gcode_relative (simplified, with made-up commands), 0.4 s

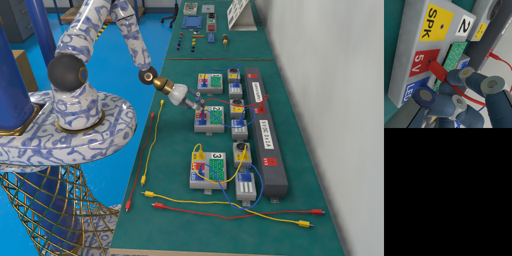R 453 239 71, 81 -1 -58, 57 -15 81, 14, tips 0 28 103, 9 2 145, -8 2 145. Base. Camera 484 -824 780, -5 79 -61, 100 5 -2

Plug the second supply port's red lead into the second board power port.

G91 G1 X0.1 Y1.4 Z-5.0 A0.0 B0.0 C0.0 S12.5
